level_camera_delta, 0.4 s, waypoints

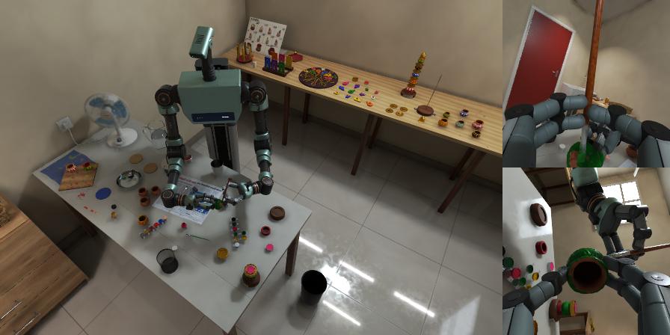R -225 1192 898, 99 1 -14, 0 -99 -10, 37, tips 0 -27 145, 12 27 146, -12 27 146. L -170 1105 883, -87 -26 -43, -37 -26 89, 0, tips 0 10 129, 12 -7 131, -12 -8 130. Base. Camera 1377, -3 72 69, 100 3 0

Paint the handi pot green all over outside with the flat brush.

R500500500403499514485t500514496i500487496m500487497 L499501495504500500499t500484489i500516489m500512492 B500500500
